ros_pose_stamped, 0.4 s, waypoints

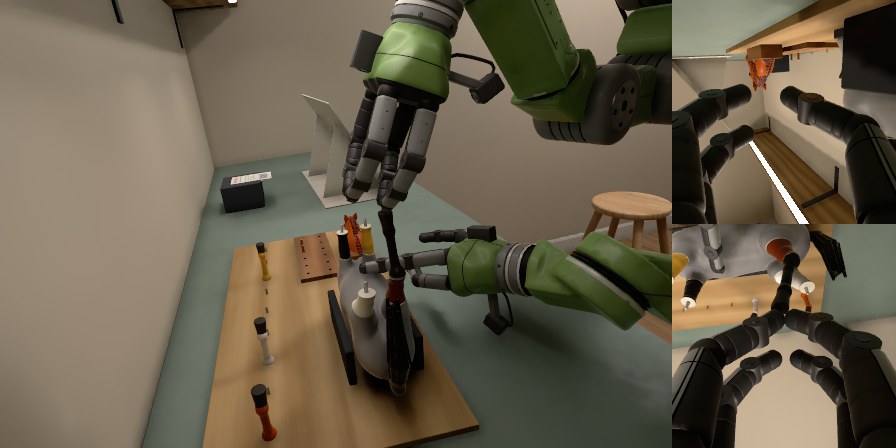R 597 -89 237, 41 -1 -91, 19 98 7, 0, tips 18 -6 147, 18 8 147, -18 12 146, -18 -10 147. L 492 -208 79, 35 -91 -22, 94 34 8, 21, tips 18 4 145, 18 -33 147, -18 -33 146, -18 107 125. Base. Camera 733 260 359, -24 -89 -38, -94 31 -12
right_pose: {position: {x: 0.5972, y: -0.0893, z: 0.2366}, orientation: {x: 0.102, y: 0.973, z: 0.017, w: 0.206}}
right_gripper: {position: 0.0000}
right_thumb: {thumb_x: 0.0181, thumb_y: -0.0065, thumb_z: 0.1468}
right_index: {index_x: 0.0184, index_y: 0.0084, index_z: 0.1468}
right_middle: {middle_x: -0.0184, middle_y: 0.0122, middle_z: 0.1463}
right_ring: {ring_x: -0.0184, ring_y: -0.0097, ring_z: 0.1465}
left_pose: {position: {x: 0.4917, y: -0.2083, z: 0.0787}, orientation: {x: 0.468, y: 0.625, z: -0.333, w: 0.529}}
left_gripper: {position: 0.0213}
left_thumb: {thumb_x: 0.0184, thumb_y: 0.0043, thumb_z: 0.1451}
left_index: {index_x: 0.0184, index_y: -0.0329, index_z: 0.1468}
left_middle: {middle_x: -0.0184, middle_y: -0.0328, middle_z: 0.1465}
left_ring: {ring_x: -0.0184, ring_y: 0.1067, ring_z: 0.1251}
base: {forward: 0.0000, left: 0.0000, turn_left: 0.000}

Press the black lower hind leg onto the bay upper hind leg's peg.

right_pose: {position: {x: 0.5990, y: -0.0896, z: 0.2290}, orientation: {x: 0.103, y: 0.973, z: 0.016, w: 0.206}}
right_thumb: {thumb_x: 0.0181, thumb_y: -0.0044, thumb_z: 0.1468}
right_index: {index_x: 0.0184, index_y: 0.0046, index_z: 0.1467}
right_middle: {middle_x: -0.0184, middle_y: 0.0060, middle_z: 0.1464}
right_ring: {ring_x: -0.0184, ring_y: -0.0047, ring_z: 0.1465}
left_pose: {position: {x: 0.4906, y: -0.2070, z: 0.0658}, orientation: {x: 0.449, y: 0.642, z: -0.355, w: 0.510}}
left_gripper: {position: 0.0217}
left_thumb: {thumb_x: 0.0184, thumb_y: 0.0048, thumb_z: 0.1453}
left_index: {index_x: 0.0184, index_y: -0.0330, index_z: 0.1467}
left_middle: {middle_x: -0.0184, middle_y: -0.0331, middle_z: 0.1467}
left_ring: {ring_x: -0.0184, ring_y: 0.1061, ring_z: 0.1257}
base: {forward: 0.0001, left: -0.0001, turn_left: 0.000}
